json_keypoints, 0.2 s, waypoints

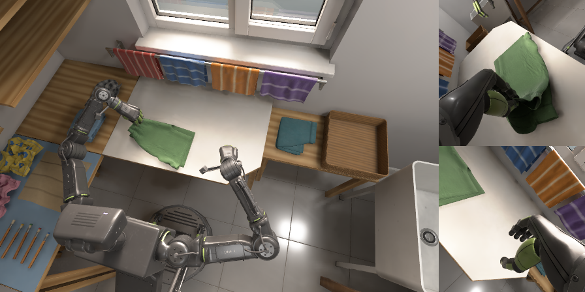R 448 -292 936, 1 1 -100, 94 34 1, 50, tips 15 14 124, 21 79 125, 4 79 125, -12 80 122, -27 82 109. L 558 227 890, -1 1 -100, 9 100 1, 0, tips 14 -39 124, 21 -49 125, 4 -50 126, -13 -47 121, -28 -49 109. Base. Camera 138 -409 1887, 36 16 -92, 25 -97 -7
{"right": {"points": [446.9, -293.1, 1056.0, 415.2, -303.6, 935.6, 481.2, -279.9, 936.6], "thumb": [15.0, 14.1, 124.3], "index": [21.1, 79.3, 125.2], "middle": [4.1, 79.3, 125.2], "ring": [-12.5, 80.0, 121.7], "little": [-27.2, 81.6, 108.8]}, "left": {"points": [559.3, 225.6, 1010.0, 559.2, 236.9, 890.1, 557.5, 217.0, 889.9], "thumb": [14.3, -39.3, 123.9], "index": [21.2, -49.1, 125.2], "middle": [4.2, -49.7, 126.2], "ring": [-12.5, -47.0, 121.2], "little": [-27.6, -49.0, 109.1]}, "base": [0.0, 0.0, 0.000]}

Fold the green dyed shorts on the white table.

{"right": {"points": [446.8, -293.4, 1056.0, 415.1, -303.8, 935.5, 481.1, -280.2, 936.5], "thumb": [15.1, 14.2, 124.3], "index": [21.2, 80.0, 125.5], "middle": [3.6, 79.9, 125.5], "ring": [-12.0, 79.8, 121.6], "little": [-27.1, 81.7, 108.8]}, "left": {"points": [559.8, 228.9, 1008.0, 559.8, 239.3, 888.0, 558.0, 219.3, 888.0], "thumb": [21.6, -83.0, 96.2], "index": [17.9, -23.3, 110.4], "middle": [5.3, -34.2, 117.2], "ring": [-12.5, -47.7, 121.1], "little": [-27.9, -49.5, 109.1]}}
